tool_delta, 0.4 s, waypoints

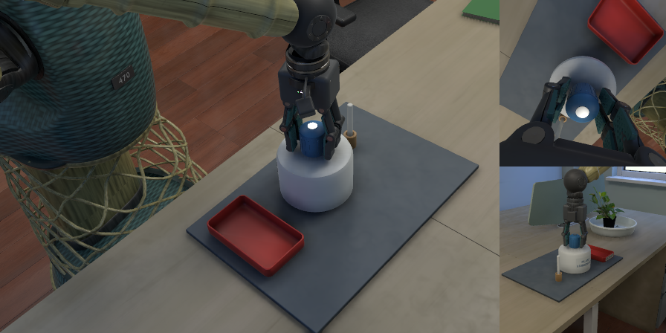R 25 649 712, 0 100 0, -91 0 42, 52. Camera 774, -9 70 71, 99 12 0

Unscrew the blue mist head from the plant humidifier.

R500500499500500518479
